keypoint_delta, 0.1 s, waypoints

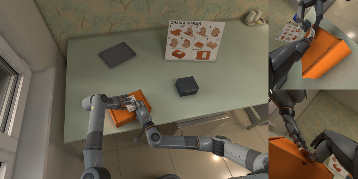R 17 829 417, -35 58 74, -20 -81 55, 25, tips 17 23 123, 25 65 125, 6 65 125, -14 65 121. L -104 885 442, 1 98 21, -92 10 -39, 28, tips 58 -103 74, 33 -143 94, 6 -153 101, -22 -144 97. Base. Camera 1938, 1 84 55, 100 -2 0

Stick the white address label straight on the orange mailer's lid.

R502500496501504498499497503t500498500i500499500m500500500r500501500 L502503500501498500492501496t500500500i500501501m500503504 B500500500
